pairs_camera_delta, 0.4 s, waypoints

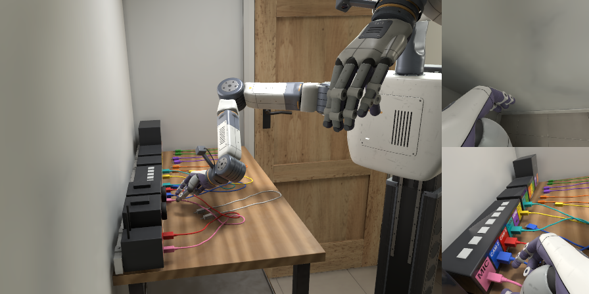R -138 159 1221, -72 69 8, -16 -28 95, 20, tips 15 22 124, 16 71 125, 6 44 74, -10 40 66, -22 39 60. L 202 -50 556, 2 96 29, 77 -20 61, 96, tips 15 12 123, 21 -106 124, 4 -106 125, -13 -107 122, -28 -104 102. Base. Camera 551, -2 -96 -29

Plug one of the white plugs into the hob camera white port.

R: position x=+53 y=-24 z=-27 rotation rx=+1.4 ry=-5.8 rz=-5.7 thumb thumb_x=+0 thumb_y=-1 thumb_z=+0 index index_x=+0 index_y=+0 index_z=+0 middle middle_x=+0 middle_y=+0 middle_z=+0 ring ring_x=+0 ring_y=+0 ring_z=+0 little little_x=+0 little_y=+0 little_z=+0 | L: position x=+0 y=+0 z=+0
